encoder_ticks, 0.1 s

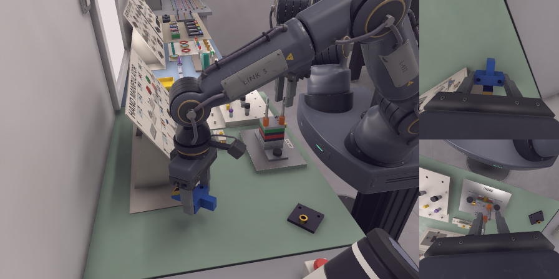R joints -41 29 15 102 -20 67 43, 307 64 952, 0 0 -100, -38 92 0, 28. L joints 0 41 -8 74 -17 64 -33, 566 285 862, 1 1 -100, 57 82 1, 62. Torso joints 430. Base. Camera 587 753 1323, -10 -82 -56, -99 14 -4
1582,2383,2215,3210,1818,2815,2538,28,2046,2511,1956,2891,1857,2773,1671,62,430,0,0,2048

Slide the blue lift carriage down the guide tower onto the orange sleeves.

1628,2380,2279,3196,1797,2847,2272,28,1963,2438,1887,2985,1890,2770,1974,52,430,0,0,2048
